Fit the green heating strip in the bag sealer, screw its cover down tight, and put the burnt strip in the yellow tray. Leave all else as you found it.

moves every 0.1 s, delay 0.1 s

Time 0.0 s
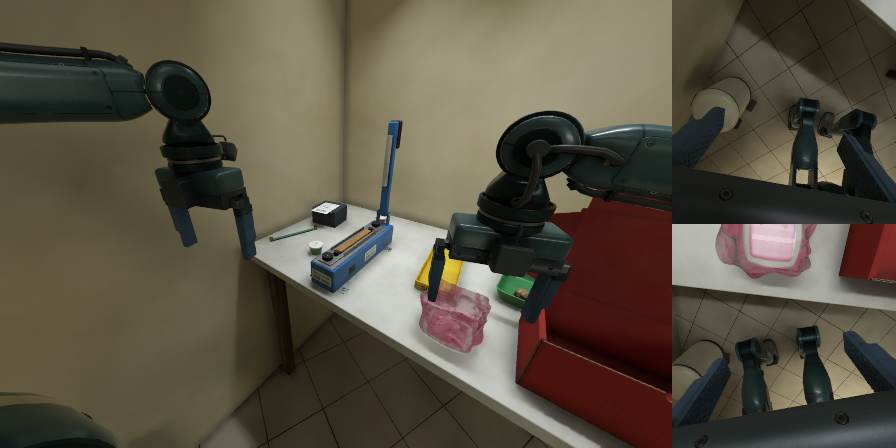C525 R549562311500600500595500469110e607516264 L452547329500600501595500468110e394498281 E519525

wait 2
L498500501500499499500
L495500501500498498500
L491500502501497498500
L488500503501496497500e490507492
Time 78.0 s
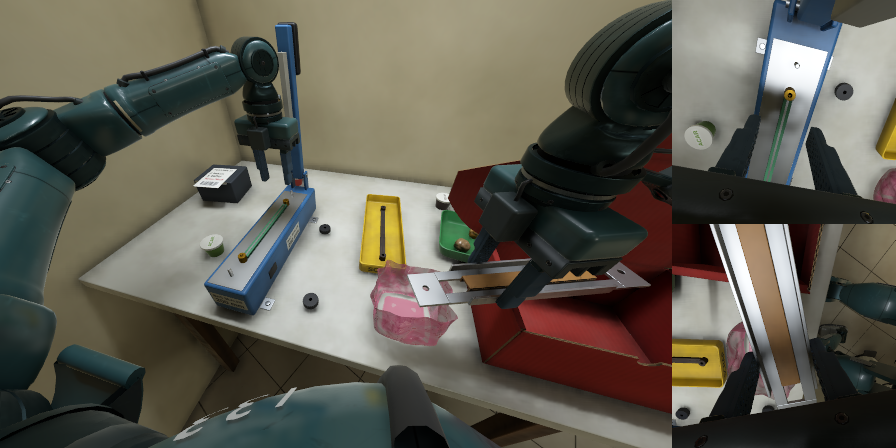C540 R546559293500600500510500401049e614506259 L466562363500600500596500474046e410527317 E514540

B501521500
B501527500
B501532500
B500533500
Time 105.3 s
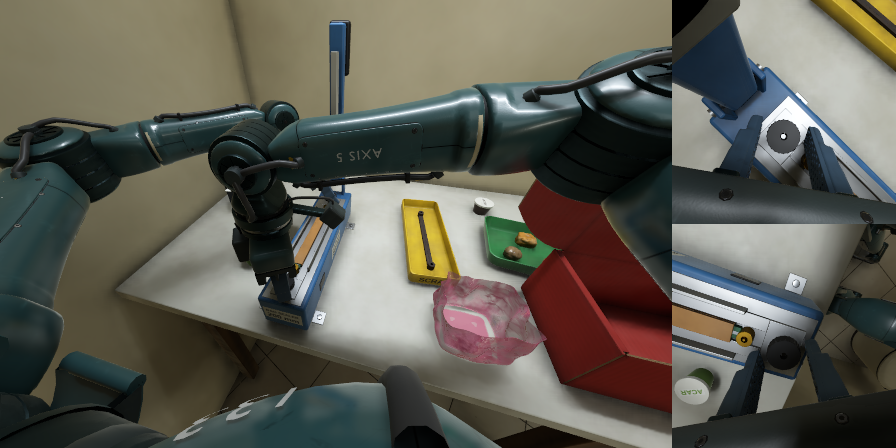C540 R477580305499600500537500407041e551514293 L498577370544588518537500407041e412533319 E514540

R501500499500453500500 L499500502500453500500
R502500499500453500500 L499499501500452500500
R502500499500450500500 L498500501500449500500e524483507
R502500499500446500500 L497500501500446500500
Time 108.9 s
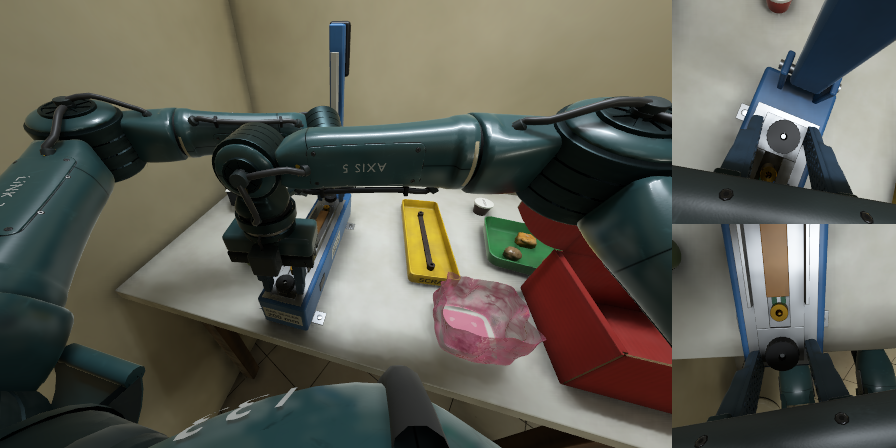C540 R478580304500600499600500502041e553521296 L496578370499588547600500501041e423526322 E514540

R502501501500444500500 L497500499500443500500e548498507
R502500501500448500500 L498500498500448500500
R501500501500458500500 L499499498501458500500
R501500501500471500500 L499500499501471500500
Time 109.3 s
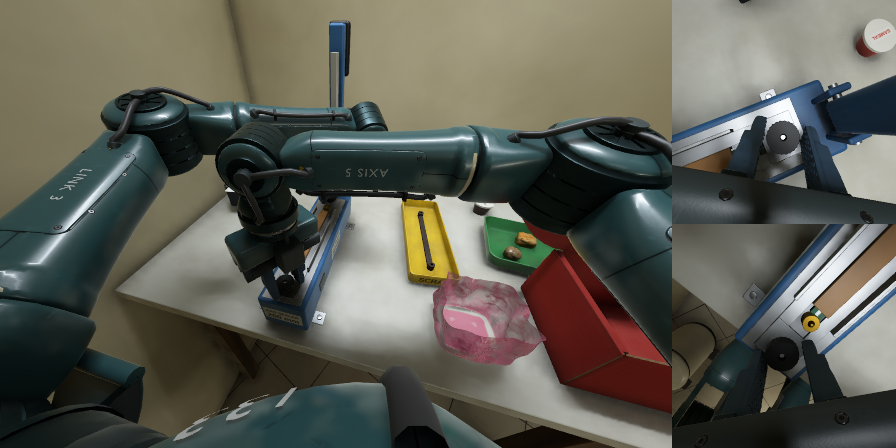C540 R479580304500600499571501571035e554525297 L495577370466588533570500571035e442525325 E514540

R500500500500486500500 L499500500500486500500
hold
hold
R499500500500513500488 L500500500500513500488
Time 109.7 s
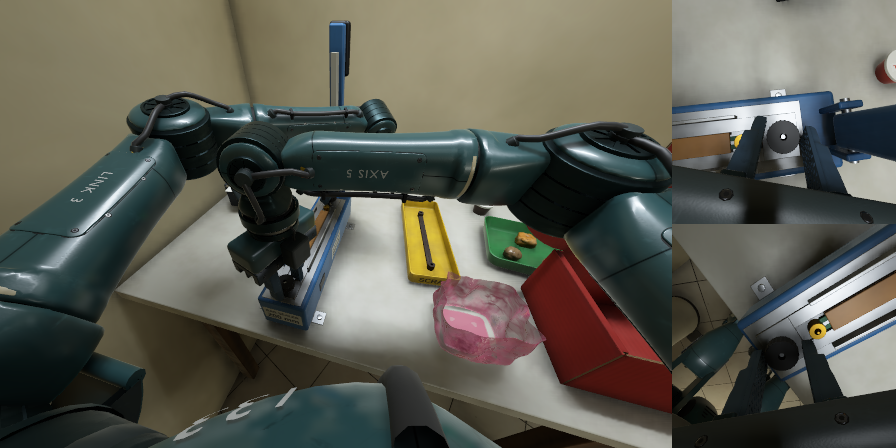C540 R479580304500600499556501583035e554526297 L495577370461588526556500583035e448526325 E514540

R499500500500527500500 L501500501500527500500e479495499
R498500499500541500500 L501500502500541499500
R499500499500551500500 L502500502500551500500e456496495
R498500500500556499500 L502501501499556500500
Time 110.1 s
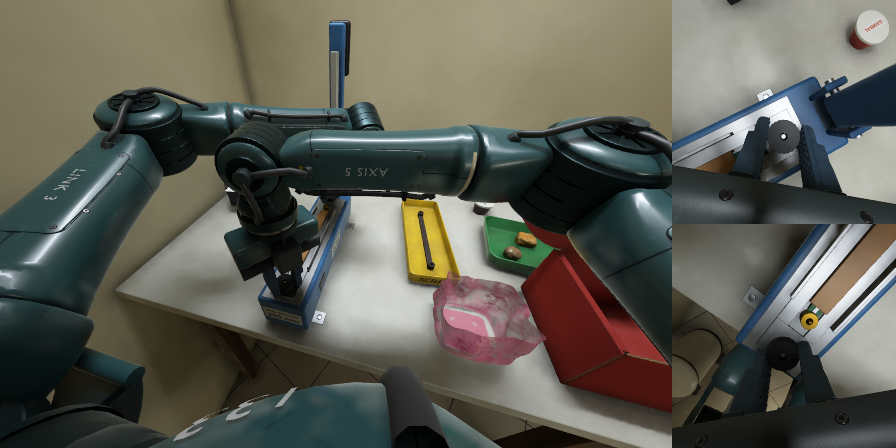C540 R478580304500600499586501551027e554525297 L496577370476588540586500551029e440525325 E514540

R498500500500556500495e498488497 L503501500499556500493e453503491
R498500500500556500500 L503501500499556500504
R498500501500556500500 L503501499499556500500
R498500501500554500500 L503501499499553499500
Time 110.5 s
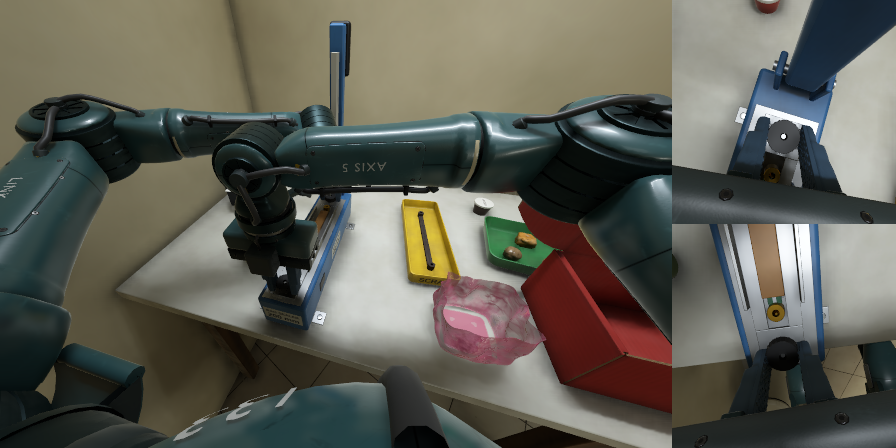C540 R477580304499600499596500473027e553520296 L497577370513588545596500472029e421526322 E514540

R499500501500551500500 L502501498500551499500e478511492
R499500502500549500500 L502501498500549500500
R499500502500548500500 L502501498500548500500
R499500502500545500500 L501501498500545500500
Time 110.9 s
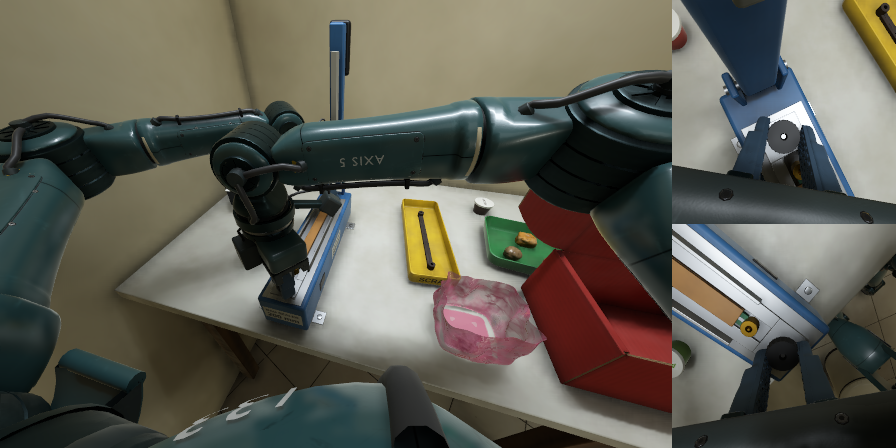C540 R477580304499600500560500420027e552517294 L498577370538588528560500420029e411531318 E514540

R500500501500539500500 L501501498500538500500
R500500501500524500510 L501501499500524500510
R500500500500499500508 L501501500500499500506
R500500499500476500509 L500501501500476501509e493491496
